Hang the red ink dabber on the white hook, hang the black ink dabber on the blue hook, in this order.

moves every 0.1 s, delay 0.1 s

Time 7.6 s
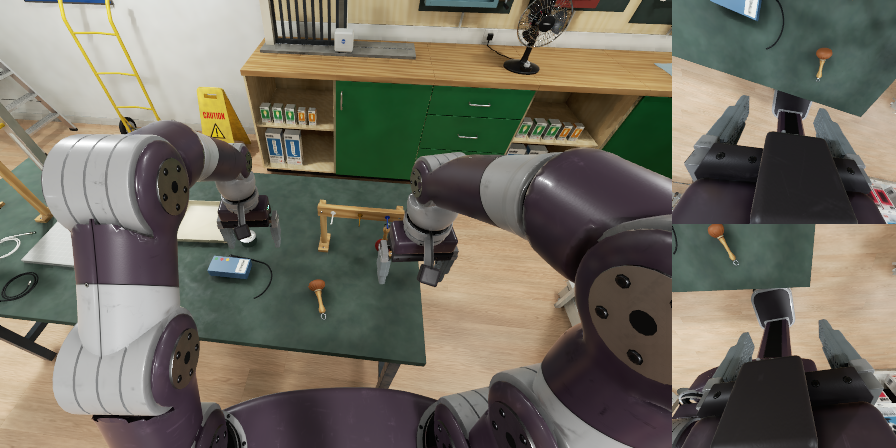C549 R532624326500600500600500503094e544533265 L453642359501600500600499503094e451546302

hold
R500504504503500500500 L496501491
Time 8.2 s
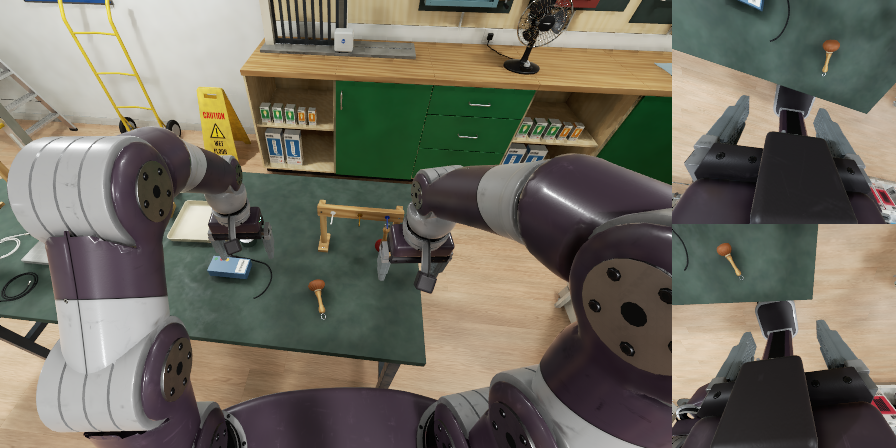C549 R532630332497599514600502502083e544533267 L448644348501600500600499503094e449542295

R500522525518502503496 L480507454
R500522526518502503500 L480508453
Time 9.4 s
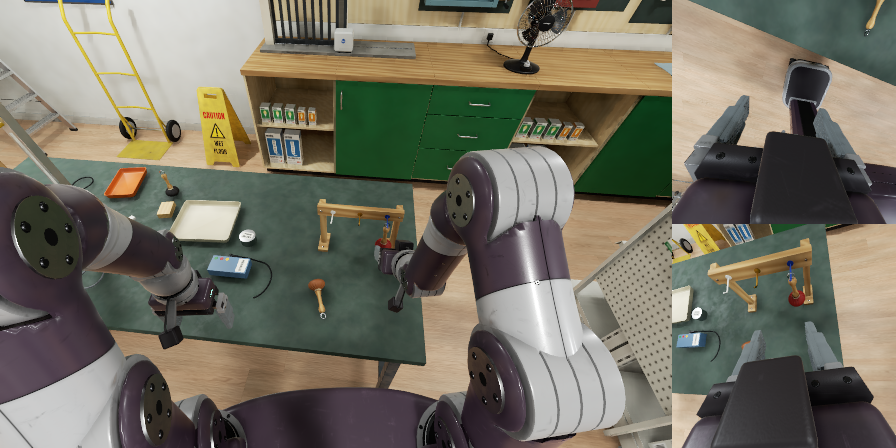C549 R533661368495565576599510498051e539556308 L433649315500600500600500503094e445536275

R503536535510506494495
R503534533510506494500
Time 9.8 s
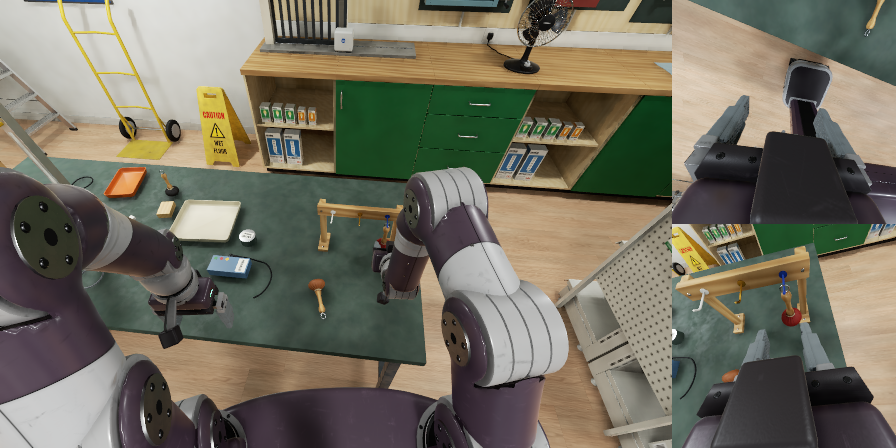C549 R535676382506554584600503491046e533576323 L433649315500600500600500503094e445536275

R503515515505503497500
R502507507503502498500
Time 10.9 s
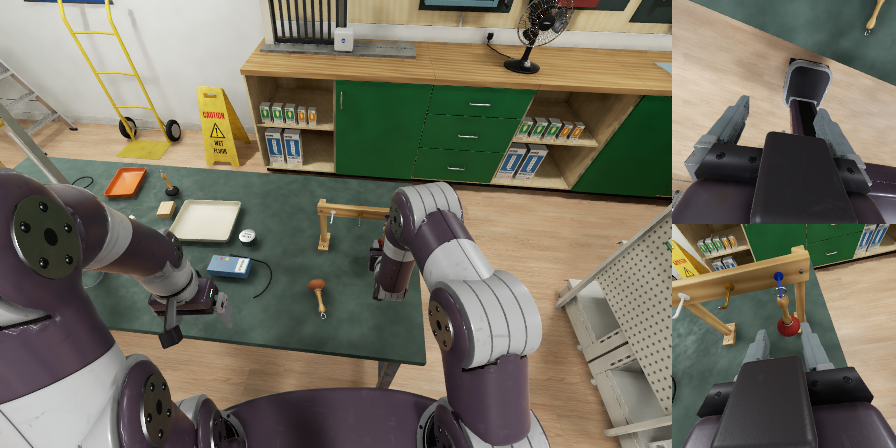C549 R536681387510550586599500488046e532583326 L433649314500600500600500503094e445536275

L500499499
hold
R501499504
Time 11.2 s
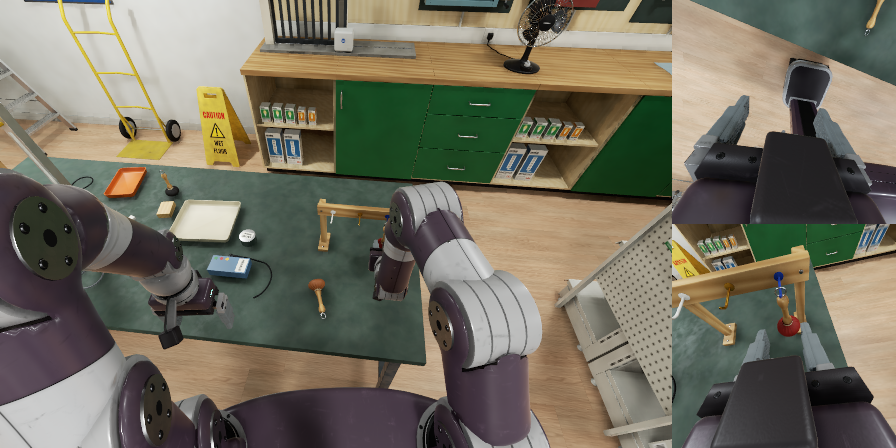C549 R535681387510550586599500488046e532583326 L433649314500600500600500503094e445536275

R503501511
R504502520
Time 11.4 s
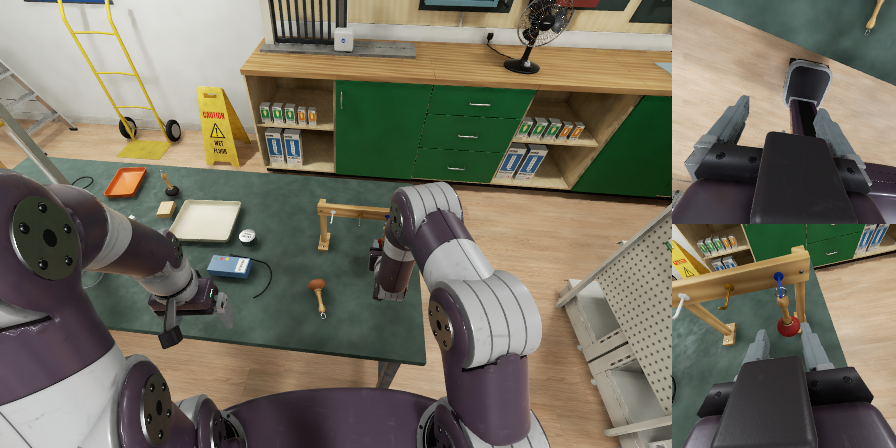C549 R536681388510550586599500488046e532583327 L433649314500600500600500503094e445536275

R505504528
R505504529500499500500
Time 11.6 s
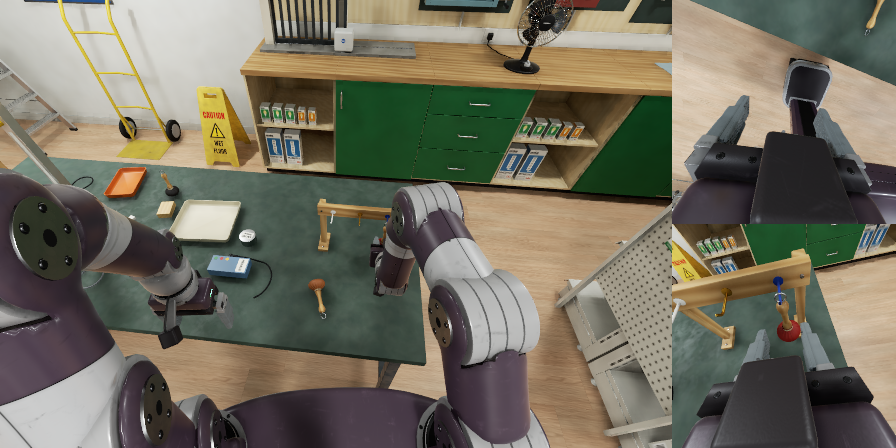C549 R537682393511550586599500488046e534585329 L433649315500600500600500503094e445536275

R504503526
R503502522
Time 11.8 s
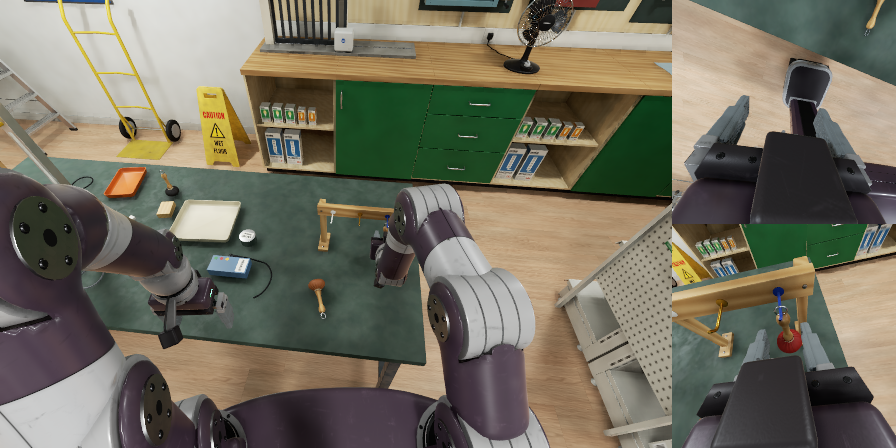C549 R538683400510550586599500488046e535587330 L433649314500600500600500503094e445535275

R503502518
R502500512
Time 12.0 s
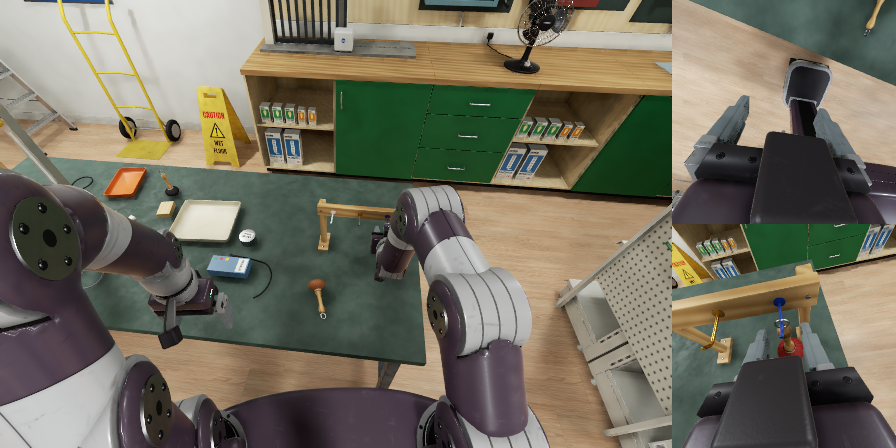C549 R538684404510550586599500489046e536589331 L433649314500600500600500503094e445535275

hold
hold
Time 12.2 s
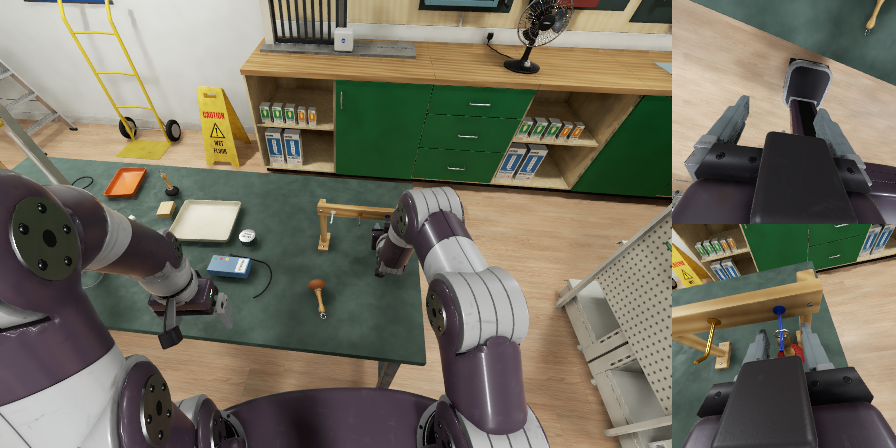C549 R539684407510550586599500489046e536590332 L433649314500600500600500503094e445535275

hold
R500499499500500500460
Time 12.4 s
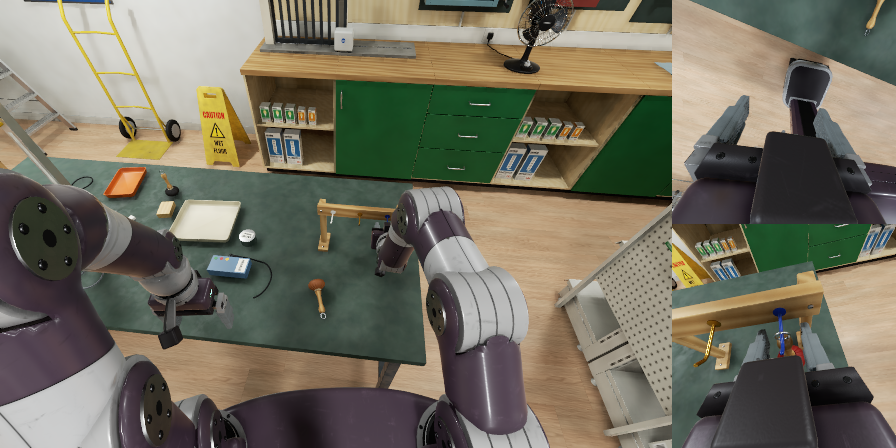C549 R539684407510550586599500489046e536589332 L433649314500600500600500503094e445535275

R500499499500500500460
R500499499500500500472
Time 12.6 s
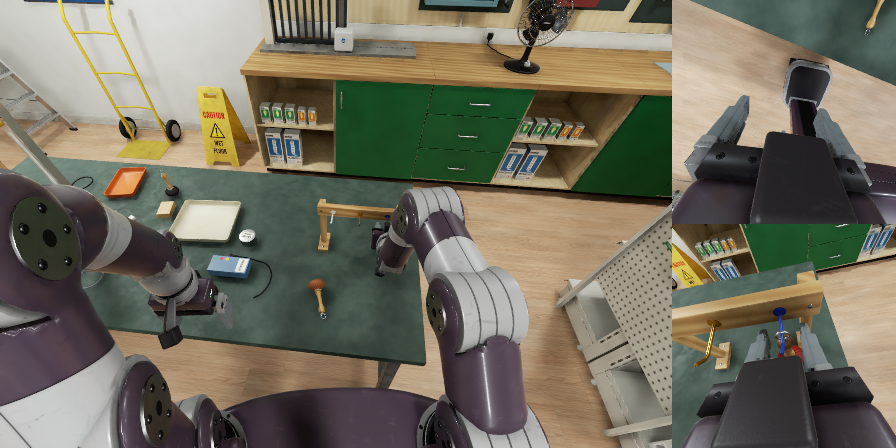C549 R539684407510550586599500489020e536589332 L433649314500600500600500503094e445536275

hold
hold
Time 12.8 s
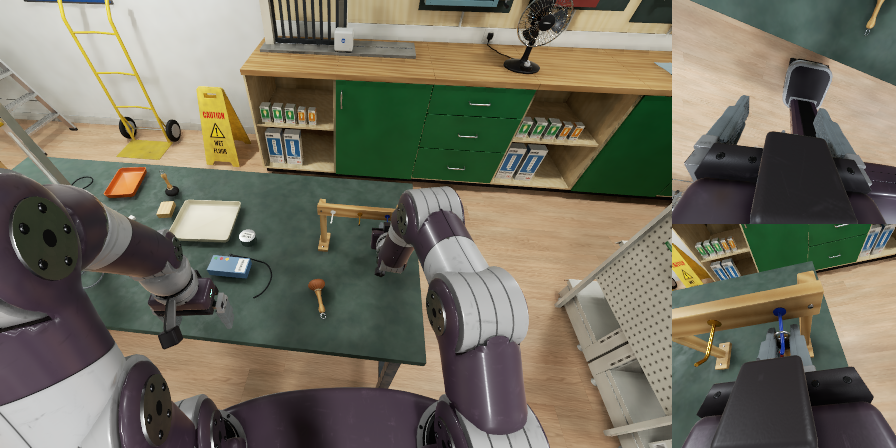C549 R538684407510550586599500489019e536589332 L433649314500600500600500503094e445536275

hold
R500498497497501500500
R500497495494503501500
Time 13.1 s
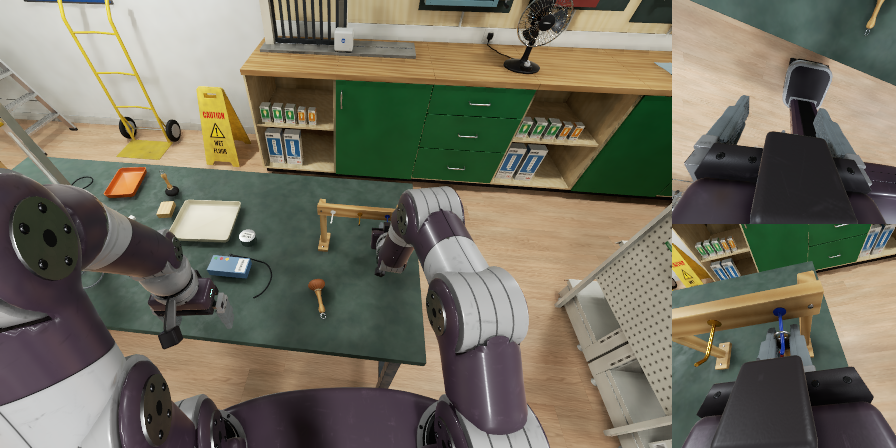C549 R538684406510552585599500488019e536589332 L433649314500600500600500503094e445535275

R500496491490503501500
R499498487487502501500
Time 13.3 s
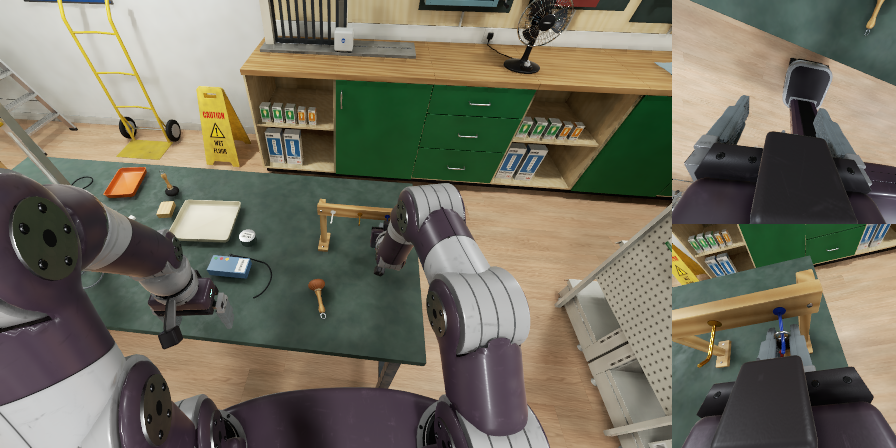C549 R538684405512557581599500486019e535585331 L433649314500600500600500503094e445535275

R499497487487501502500
R499497488488500502500
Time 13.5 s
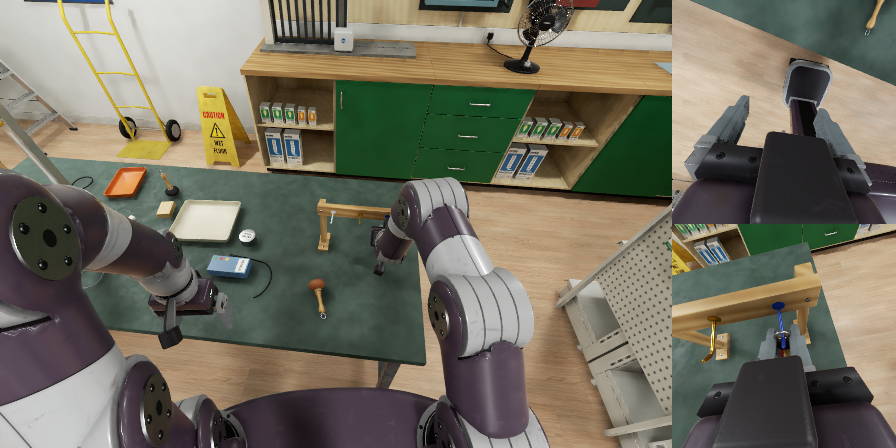C549 R538683402512565575599500485019e536582330 L433649314500600500600500503094e445535275

R499495489492500501500
R500493490496500500500
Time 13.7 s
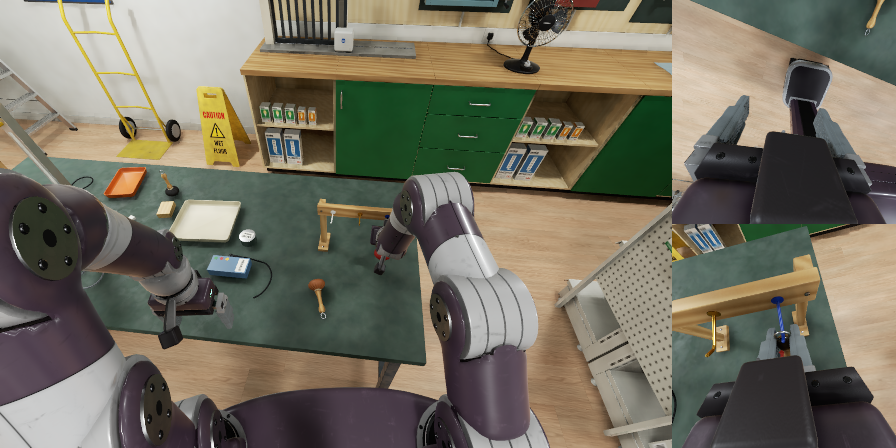C549 R538682400511570571599500485019e536579328 L433649314500600500600500503094e445535275

R499491489
R499490488
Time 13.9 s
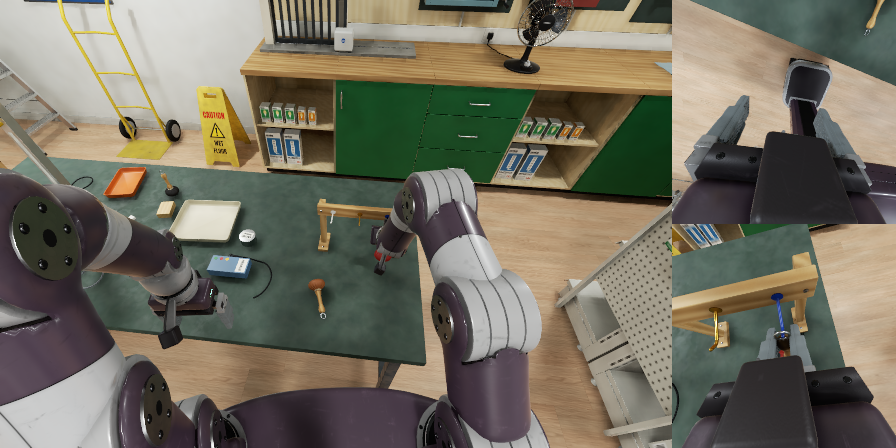C549 R537680397511571570599499485019e536576327 L433649314500600500600500503094e445535275

R498490485
R496491482
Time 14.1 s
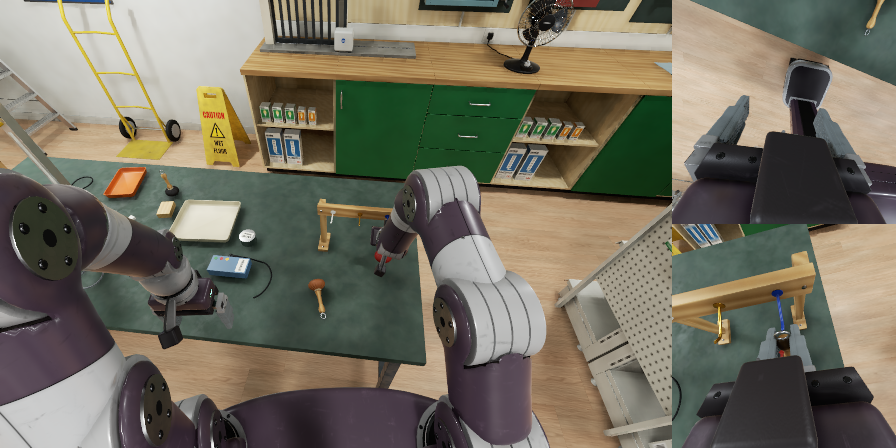C549 R537679395511571570599499485019e535574325 L433649314500600500600500503094e445535275

R491490478
R484490476
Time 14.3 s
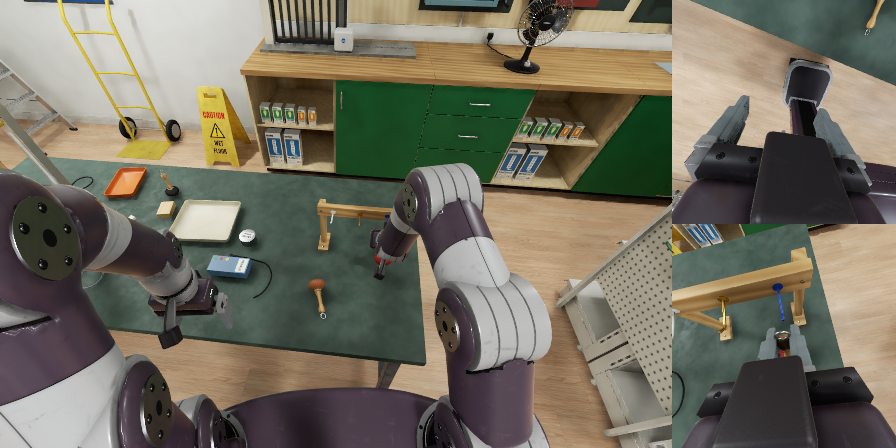C549 R535677391511571570599499485019e534571323 L433649314500600500600500503094e445535275

R469493484
R456497494
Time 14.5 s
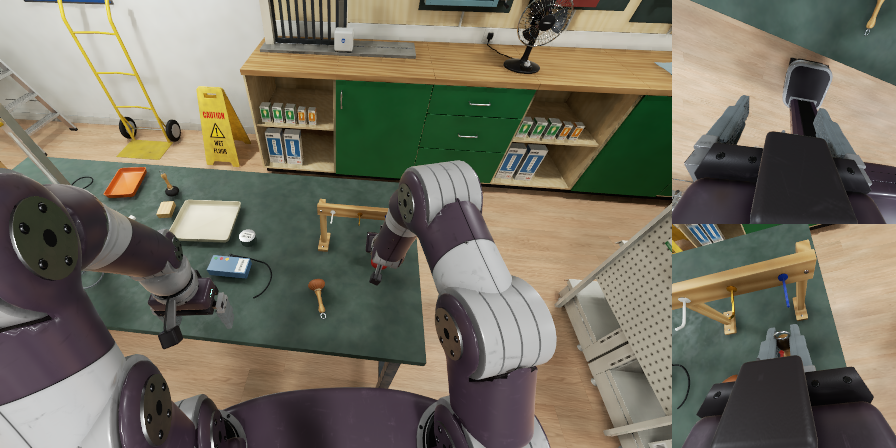C549 R529675387511571570599499485019e529569321 L433649314500600500600500503094e445536275

R448499501
R447500503
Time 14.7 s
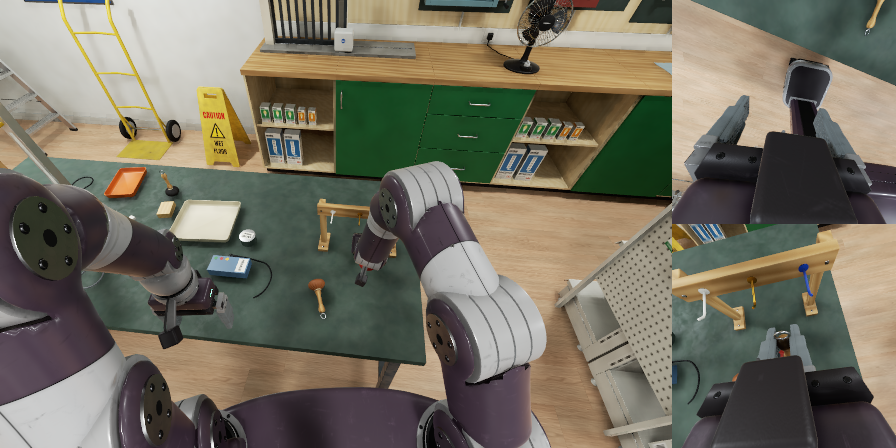C549 R519675387512571570599499485019e522570320 L433649315500600500600500503094e445536275

R447500503500499501500
R449500504
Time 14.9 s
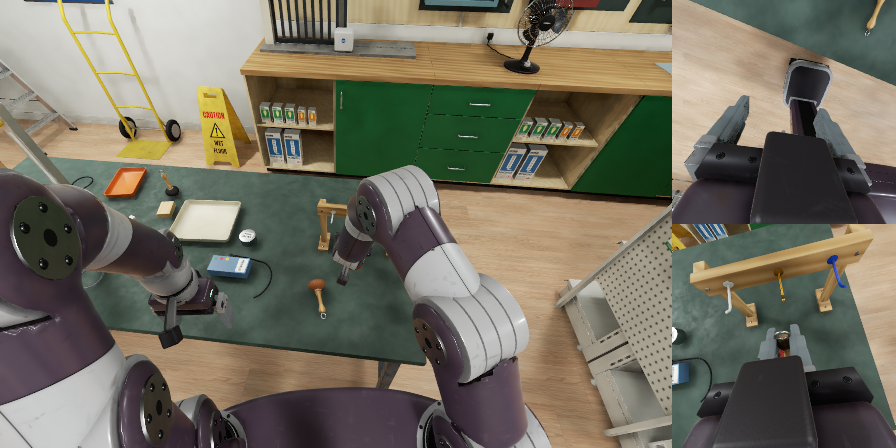C549 R505676388512571570599499485019e516572319 L433649314500600500600500503094e445536275

R456503509
R467505515
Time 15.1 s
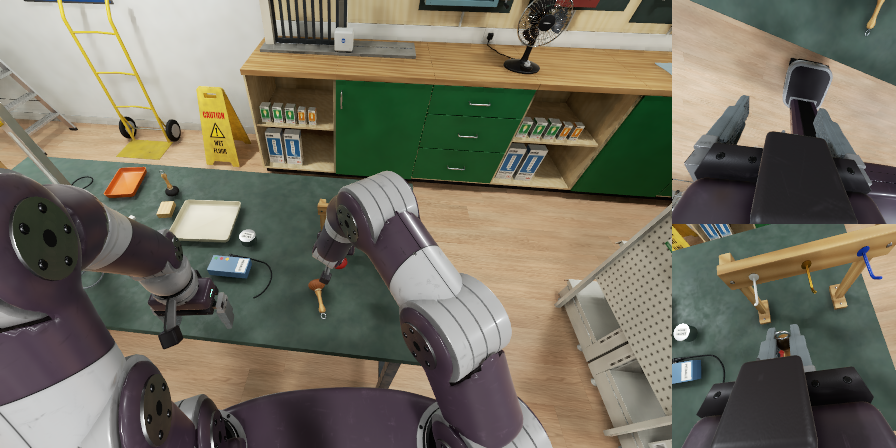C549 R498676390512571570599499485019e510575319 L433649314500600500600500503094e445535275

R483506518
R496506517
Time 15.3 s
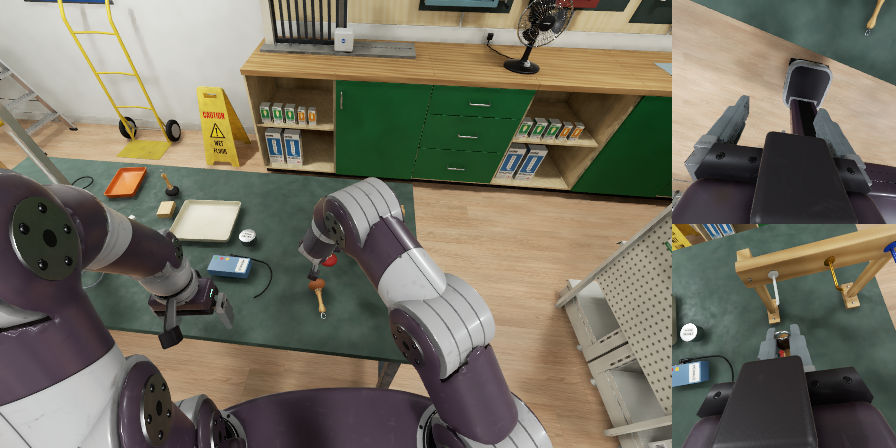C549 R494678394512571569599498485019e508578321 L433649314500600500600500503094e446536275

R502503511
hold
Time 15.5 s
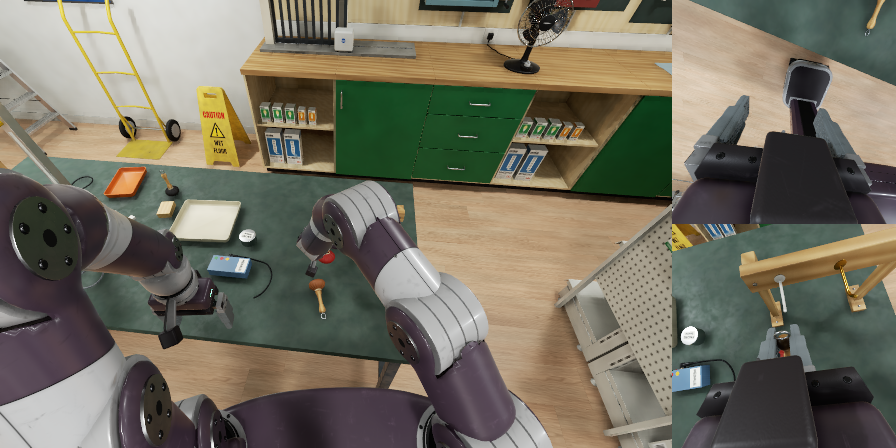C549 R494679396511571569599499485019e508580322 L433649314500600500600500503094e445535275

R502498499
hold
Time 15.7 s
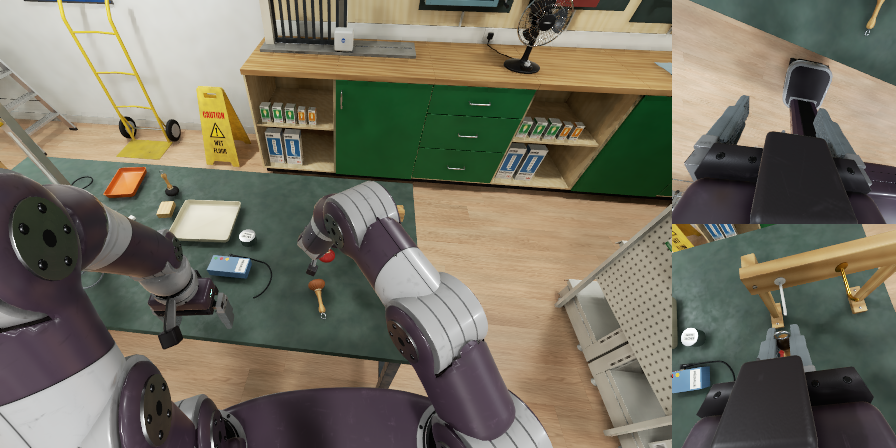C549 R494679397511571570599499485019e508580322 L433649314500600500600500503094e445535275

hold
hold
hold
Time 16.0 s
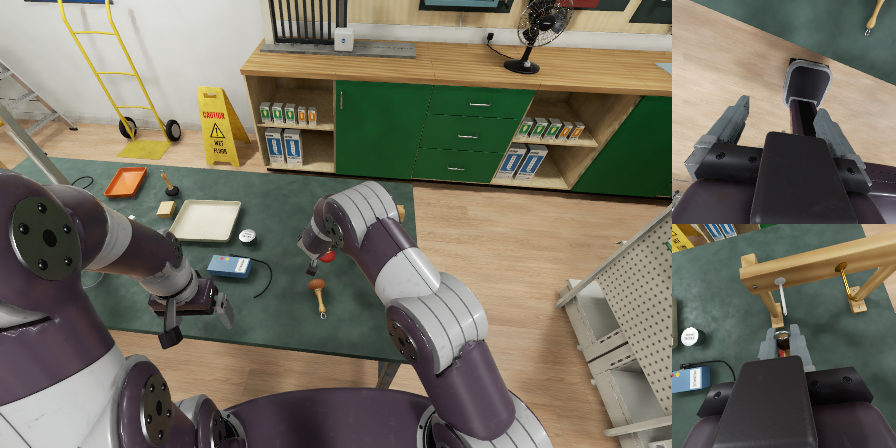C549 R494679397511571570599499485019e508580322 L433649314500600500600500503094e445536275

R502499499
hold
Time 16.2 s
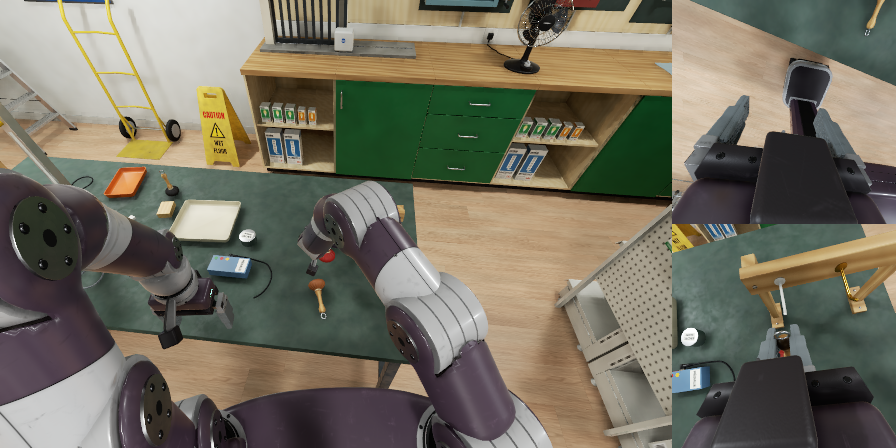C549 R494679397511571570599499485019e508580322 L433649314500600500600500503094e445535275

hold
hold
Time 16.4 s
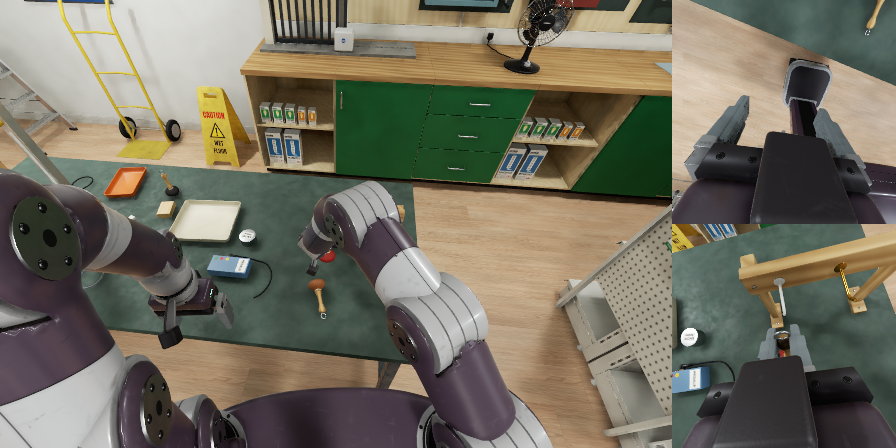C549 R494679397511571570599499485019e508580322 L433649314500600500600500503094e445536275

R504500505
R506500511
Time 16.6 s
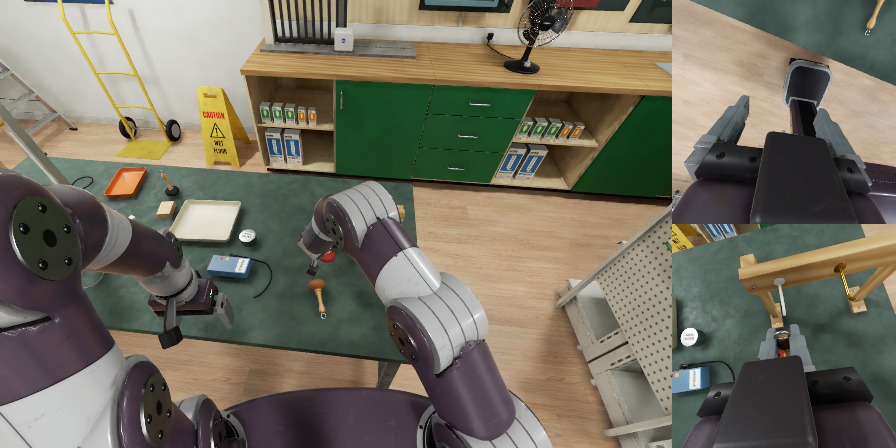C549 R494679398511571570599499485019e509580323 L433649314500600500600500503094e445536275

R507501513
R505502512
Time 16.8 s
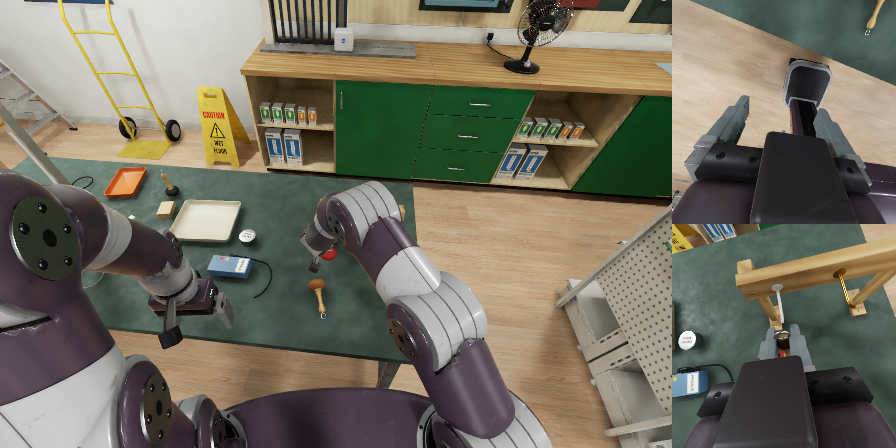C549 R496680401511571570599499485019e510582324 L433649314500600500600500503094e445536275

R504505509
R502505507
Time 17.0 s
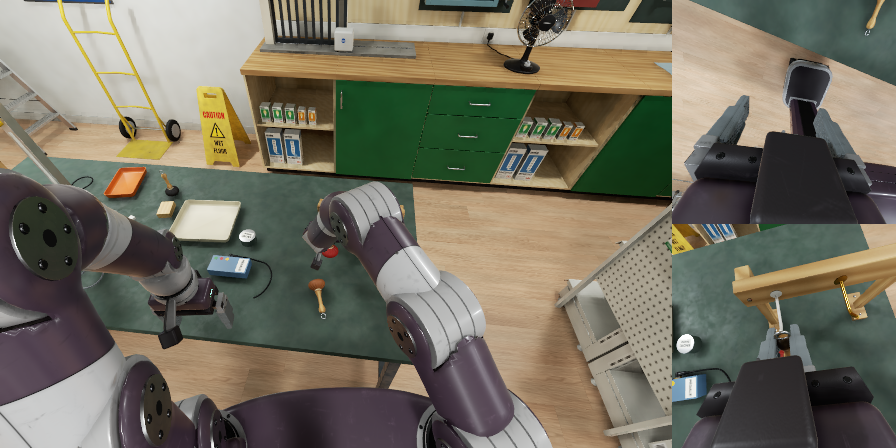C549 R496681403511571569599499485019e510583325 L433649314500600500600500503094e445535275

R501505506501500500500
R501504506502500500500
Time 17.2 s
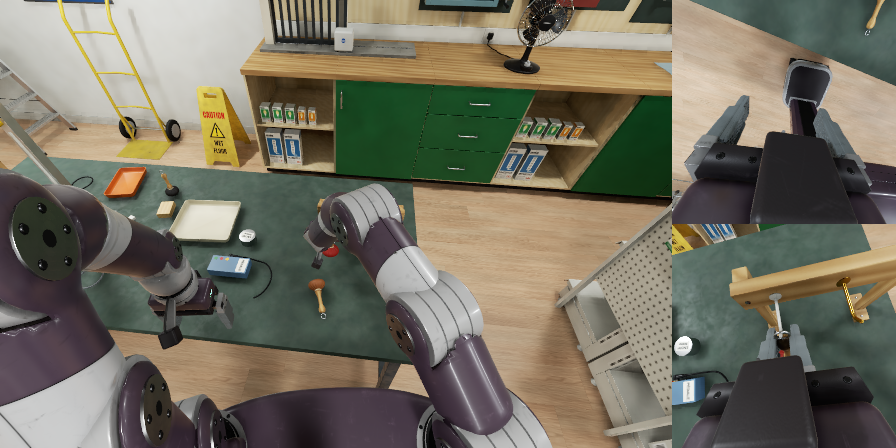C549 R496683404511571570599499485019e510585326 L433649314500600500600500503094e445535275

R502503507506500500500
R503501508510500499500
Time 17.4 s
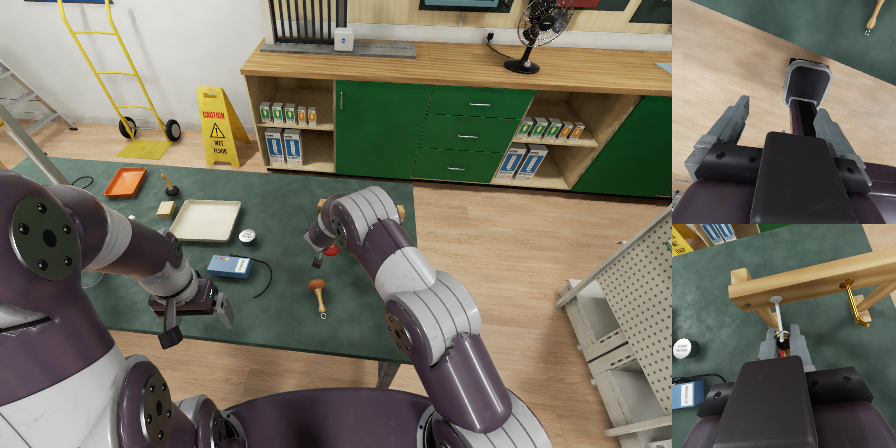C549 R497684406511568572599499485019e510587327 L433649314500600500600500503094e445535275

R502500508513500499500
R501499509514500499500
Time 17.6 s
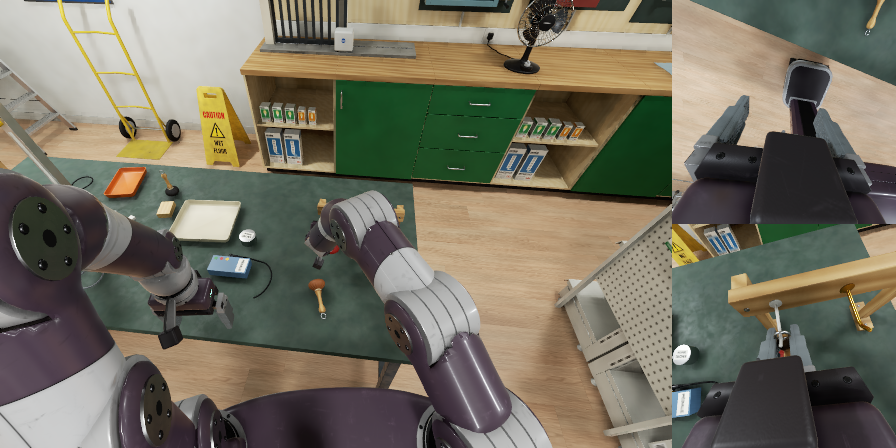C549 R497684408512561578599500485019e509591327 L433649314500600500600500503094e445535275

R501500507512500499500
R501501505509500499500
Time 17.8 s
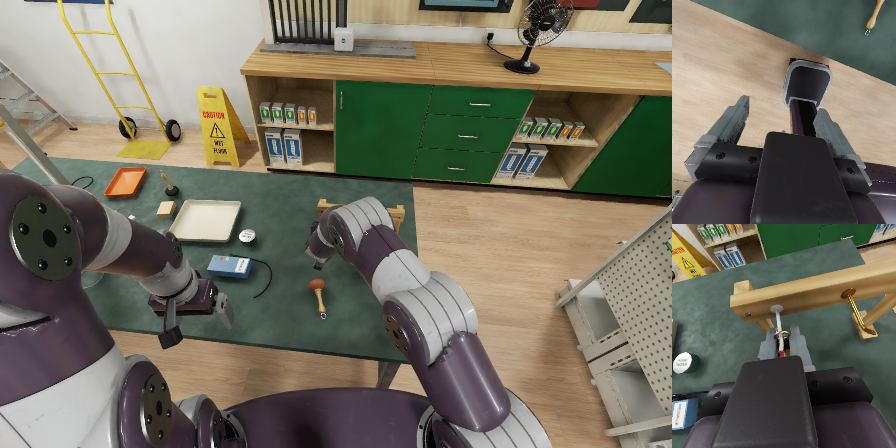C549 R497684410513553584599500485019e509594328 L433649314500600500600500503094e445535275

hold
hold
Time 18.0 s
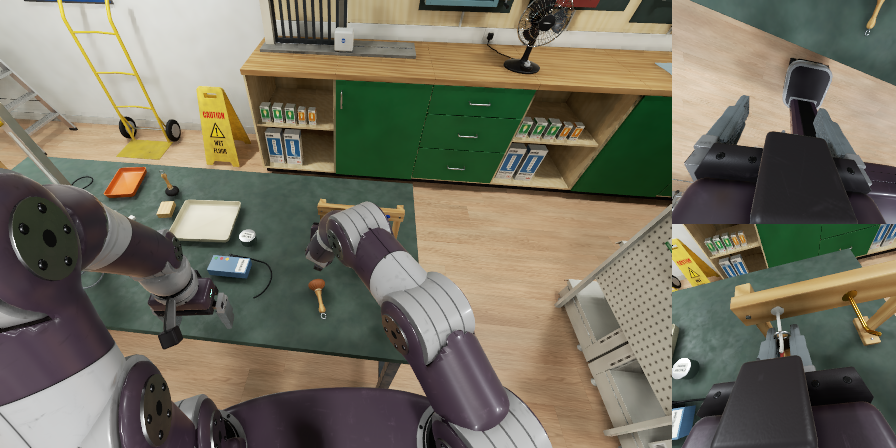C549 R497684411513551585599500485019e508596328 L433649314500600500600500503094e445535275

hold
hold
R501499499500500500527
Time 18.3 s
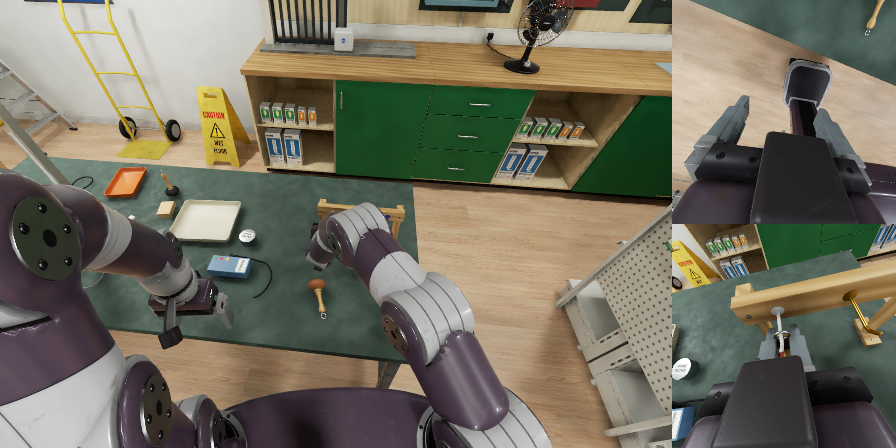C549 R497684411513551585599500485019e508596328 L433649314500600500600500503094e445536275

hold
hold
